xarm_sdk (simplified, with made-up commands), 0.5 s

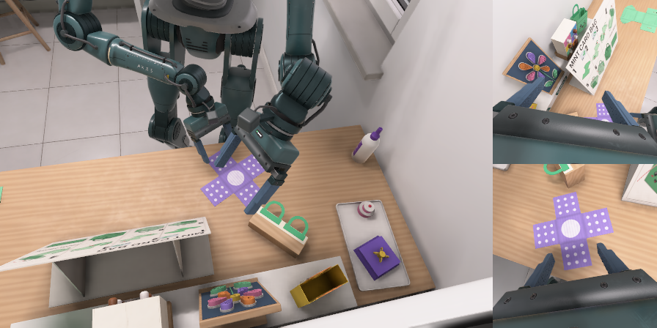R 315 131 58, 36 42 -83, 77 -63 1, 81. L 521 208 301, 53 -37 -76, -76 -61 -23, 110. Base. Camera 770 230 812, -49 -2 -87, -19 98 8
right.set_servo_cartesian([315.1, 130.6, 58.2, 179.0, -33.7, 51.3])
right.set_gripper_position(626)
left.set_servo_cartesian([521.4, 207.7, 301.1, -163.3, -37.4, -61.3])
left.set_gripper_position(850)
base.move(0.0, 0.0, 0.0)

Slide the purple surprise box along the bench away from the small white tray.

right.set_servo_cartesian([315.4, 133.5, 42.6, 179.1, -33.8, 51.3])
left.set_servo_cartesian([521.3, 207.4, 301.2, -163.3, -37.4, -61.3])
base.move(-0.2, 0.1, 0.0)
